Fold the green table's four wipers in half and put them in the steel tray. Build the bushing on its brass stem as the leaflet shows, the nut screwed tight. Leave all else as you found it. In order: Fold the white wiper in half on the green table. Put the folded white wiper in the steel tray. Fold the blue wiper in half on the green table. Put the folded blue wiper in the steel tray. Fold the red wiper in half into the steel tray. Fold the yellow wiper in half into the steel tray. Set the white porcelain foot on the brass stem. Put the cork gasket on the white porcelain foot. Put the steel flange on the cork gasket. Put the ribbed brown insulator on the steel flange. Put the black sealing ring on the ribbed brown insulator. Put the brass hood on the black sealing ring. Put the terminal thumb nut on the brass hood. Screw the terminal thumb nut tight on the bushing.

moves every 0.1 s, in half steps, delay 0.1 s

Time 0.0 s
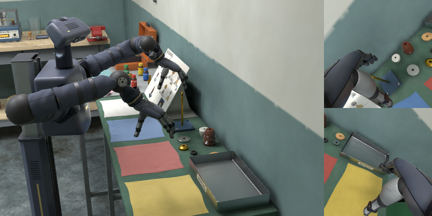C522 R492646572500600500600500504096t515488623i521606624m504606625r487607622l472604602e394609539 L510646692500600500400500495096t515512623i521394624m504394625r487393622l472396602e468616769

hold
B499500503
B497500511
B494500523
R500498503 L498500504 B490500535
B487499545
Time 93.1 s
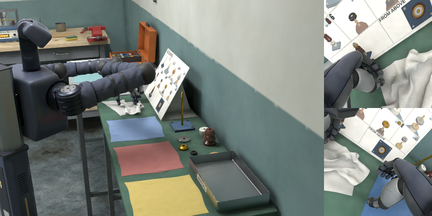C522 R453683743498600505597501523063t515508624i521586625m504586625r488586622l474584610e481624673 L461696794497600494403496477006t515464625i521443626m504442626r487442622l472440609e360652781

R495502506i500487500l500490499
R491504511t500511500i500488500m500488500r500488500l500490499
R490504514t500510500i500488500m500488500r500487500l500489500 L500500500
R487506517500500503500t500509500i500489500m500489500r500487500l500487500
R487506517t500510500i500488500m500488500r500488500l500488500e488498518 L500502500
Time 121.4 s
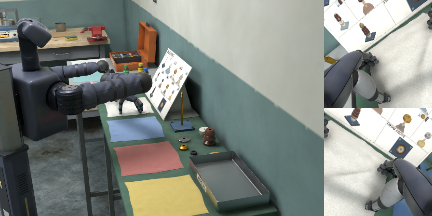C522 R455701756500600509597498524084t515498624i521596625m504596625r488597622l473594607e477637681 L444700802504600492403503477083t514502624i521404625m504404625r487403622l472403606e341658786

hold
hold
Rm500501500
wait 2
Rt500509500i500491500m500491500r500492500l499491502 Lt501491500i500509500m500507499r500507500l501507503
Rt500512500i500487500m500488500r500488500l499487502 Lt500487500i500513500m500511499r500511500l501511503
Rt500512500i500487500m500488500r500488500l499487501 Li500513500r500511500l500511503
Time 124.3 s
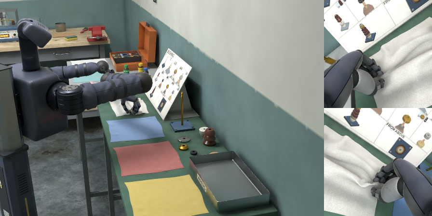C522 R456701756501600509597497524015t515532624i521558625m504566625r488564621l472559609e477637682 L445700801506600492403504477009t515466623i521446624m504438624r488434621l472444610e340659786

R496506501t504535483i499481492m500487496r500496499 Lt504467483i499519491m500512496r500504499
Rt504532482i499482491m501486495r500495499l500499500 L497508502t505467481i499519490m500512495r501505499l500501500
Rt505531483i499480491m501488496r500497499l500498500 Lt505468482i499520490m500509497l500502500
Ri500479490r500497499l501497500 Lt505468482i499522490r500503500l500503500
Rt505530482i500477490m500489496 Li498523489m501506498r500502500
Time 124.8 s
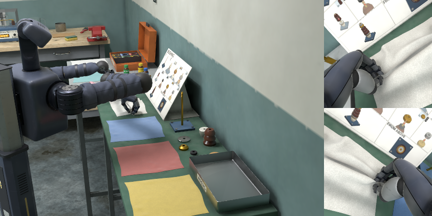C522 R455701756501600509597497524002t515542621i519556624m504560624r488559620l472558609e477637682 L444701802505600492403503477000t515459621i521447624m504447622r488439620l472445610e340659786

Rt505531482i500476489m500488496l500497500 Lt505468482i497525489m501507498r500502500l501503500
Rr500499500 Lm501508497r500503500
Rt505532481i498475488l500498500 Lt505467481i497526488l500503500
Rm501487495 Lt505466480i496527486m500509496
Rt505533481r500499500 Lr500502499
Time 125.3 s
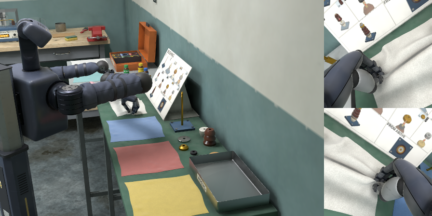C522 R455701756500600509597497524001t516542621i521556625m504560624r488557620l472554609e477637682 L444701802506600492403504477000t515458621i522448626m505448623r488442620l473449610e340659786

Ri497475488l500499500 Li496527486m500510496r500502499
Ri497474488
Rm500487495r500499500l500499500 Lt506466480i496528486r500501500
Rt504534480m500486495l500499500 L498506501t506465480
R498502501i497473487l500499500 L498502501
R498498501r500499500l500499500 L498498501t506464479m501510495r500501500
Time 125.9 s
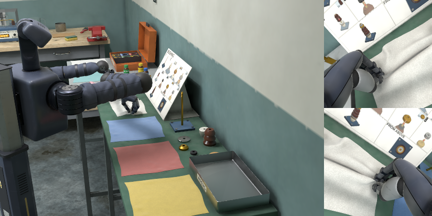C522 R455701756501600509597497524001t516541622i522555626m505559625r488556620l472552609e477637682 L444700801505600492403503477000t515458622i522447626m504449624r488445620l472451610e340659786

R498492501t505535479m500486494l500499500 L500490500i496529485
R499484498t505536479i497473487l500499500 L498484501
R499478498m500486494r500499500 L500478500m502511495r500501500
R500478500l500499500 L500478500
R500480500t505537478i497472486 L502478499
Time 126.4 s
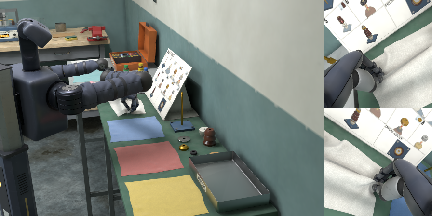C522 R455697756500600509597498524001t516541622i522555627m504558626r488555620l472551609e477636681 L444697802505600492403503477000t514457622i522448626m503448624r488446620l472451610e340658786

R502480499m501486493r500499500l500499500 L500480500r500501500
R500480500 L500480500
R500484500i497471486 L500482500r500501500
R500488500r500499500 L502488499r500501500
R500492500 L500494500
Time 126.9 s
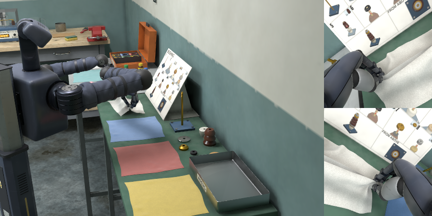C522 R455692756500600509597498524001t516540623i521555627m505557626r488554620l472550609e477633681 L444692802505600492403503477000t514457622i522448626m503448624r488447620l472451610e340655787

Rt505538478r500499500l501499500 L500496500r500501500
Rr500499500 Lr500501500
Rm500485493r500499500
Rt505539477r500499500 Lr500501500
Rr500499500 Lr500501500
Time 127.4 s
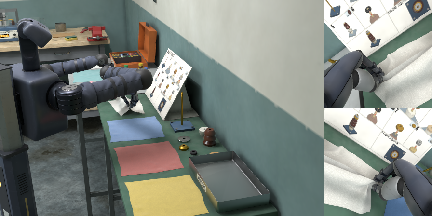C522 R455691756500600509597498524001t516540623i522555627m504557626r488552620l473549609e477633681 L444691802505600492403503477000t514457622i522448626m503448624r488448620l472451610e341655787

R500496500i496470486r500499500 L500496500
R500488500r500499500 L500490500r500501500
R500478500i496470485r500499500 L500480500r500501500
R500472500t506541476m502485493r500499500 L499472498
R500466497r500499500e497476500 L499464498r500501500
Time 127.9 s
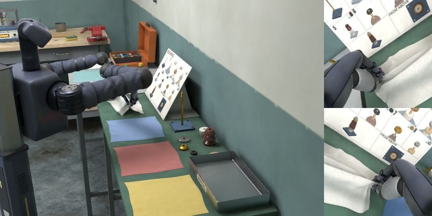C522 R455688756500600509597498524001t516540623i522554627m503557626r488551620l473549609e477632681 L444688802505600492403503477000t514457622i522448626m503448624r488450620l472451610e341654787

R500462497m502484492r500499500 L500462500r500501500
R500460500i496470485r500499500 L500460500
R498460501t505540476r500499500 L500458500r500501500
R500460500r500499500 L500460500r500501500
R500460500r500498500 L500460500
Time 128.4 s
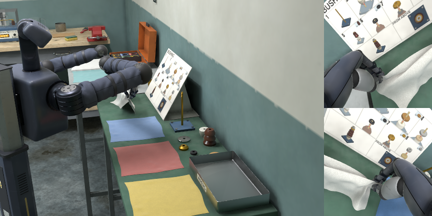C522 R455678756500600509597498524001t516540624i522555627m505557627r488550620l473549609e477626680 L444678802505600492403503477000t514457622i522448626m503448624r488451620l472451610e342650788

R500460500 L500462500r500501500e504474502
R499460498 L500460500r500501500
R499464498r500498499 L500462500
R500466500 L500466500r500501500
R500472500 L500472500r500501500
